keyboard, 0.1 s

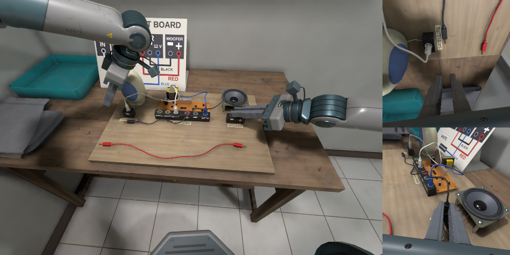R 163 419 428, -71 50 49, 57 0 82, 11. L -285 363 433, -57 82 -1, 2 0 -100, 18. Camera 1290, 0 76 65, 100 0 0

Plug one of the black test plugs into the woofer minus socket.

R> x11
